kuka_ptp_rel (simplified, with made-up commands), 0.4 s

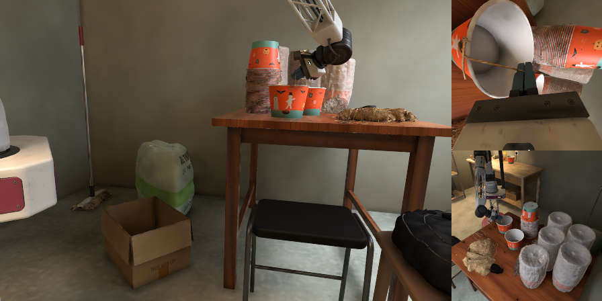R joints -1 24 48 53 64 77 -33, 1018 176 883, -7 87 -48, -5 48 88, 0. Camera 158 -619 802, 55 81 -19, 83 -55 2

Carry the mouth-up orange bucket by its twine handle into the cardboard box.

PTP_REL {A1 -2.79, A2 -2.89, A3 -1.61, A4 1.50, A5 -13.49, A6 -3.88, A7 5.54}
GRIP(0.0)
